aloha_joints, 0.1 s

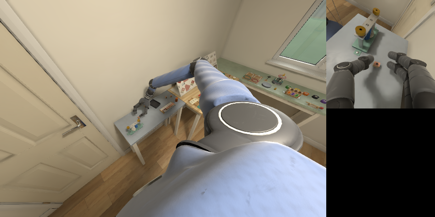R joints 70 52 -107 74 -36 39 96, 775 -340 76, -2 72 -69, 92 28 27, 36, tips 0 -30 177, 15 29 178, -15 29 178. Torso joints 923. Base. Head -43 49. Camera 115 -62 935, 48 -45 -76, -68 -73 0
[1.229, 0.916, -1.863, 1.299, -0.628, 0.685, 1.676, 0.23, 0.000, -0.030, 0.177, 0.015, 0.029, 0.178, -0.015, 0.029, 0.178, 0.923, 0.000, 0.000, 0.000, -0.754, 0.852]

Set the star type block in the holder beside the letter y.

[1.217, 0.906, -1.860, 1.286, -0.621, 0.686, 1.674, 0.23, 0.000, -0.030, 0.177, 0.015, 0.029, 0.178, -0.015, 0.029, 0.178, 0.923, 0.000, 0.000, 0.000, -0.753, 0.851]
